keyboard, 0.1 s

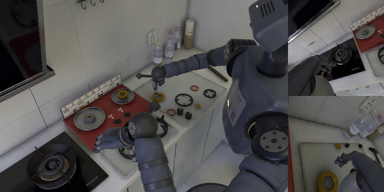R 43 947 1092, 2 100 -1, 1 1 100, 85, tips 15 -4 124, 24 97 125, 6 97 125, -10 40 66, -21 39 59. L -100 661 462, 0 100 0, 88 0 -48, 96, tips 15 12 123, 21 -106 124, 4 -106 125, -13 -107 122, -28 -104 102. Base. Camera 1026, -2 67 74, 100 3 0

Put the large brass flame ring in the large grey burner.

R> d3 f6 w2 e1 x1
